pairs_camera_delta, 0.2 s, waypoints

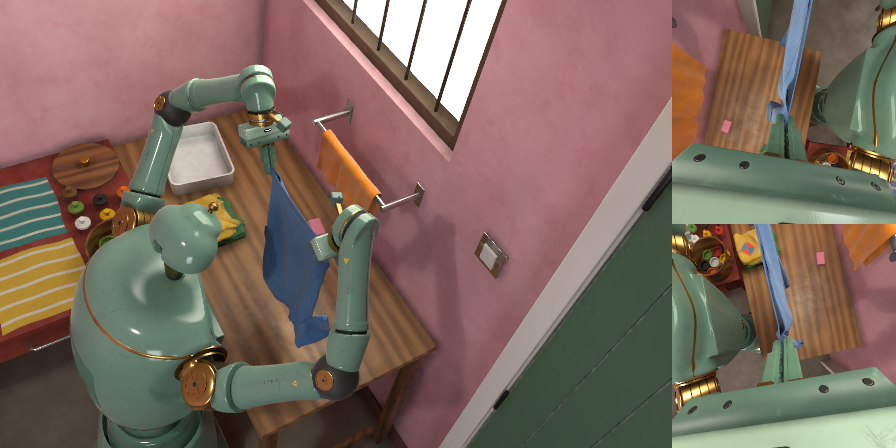R -25 64 1432, -31 26 91, 87 -31 38, 2. L -162 -136 1576, 9 86 50, -87 31 -39, 3. Base. Camera 1672, 12 -63 -77

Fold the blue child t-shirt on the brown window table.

R: position x=+0 y=+0 z=+0 rotation rx=+0.0 ry=-0.1 rz=-0.1 grip=-2 | L: position x=+0 y=+0 z=+0 rotation rx=+0.0 ry=+0.1 rz=+0.0 grip=-2 | base forward=+0 left=+0 turn_left=+0.0
